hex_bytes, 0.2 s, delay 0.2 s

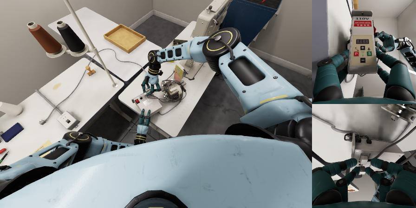R -45 594 364, -22 91 -36, 74 -9 -67, 24, tips 19 -20 109, 19 20 109, -19 10 132, -19 -17 134. L -60 647 242, 18 -6 98, 2 -100 -6, 49, tips 19 29 130, 19 -36 131, -19 -36 131, -19 29 130. Base. Head -12 65. Camera 715, 0 90 43, 100 0 0

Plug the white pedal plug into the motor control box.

8098068308F68B386AC9A8008008008008008008008008008008008008048007FF800800800B31800800800800800800800800800800800800800800800800800
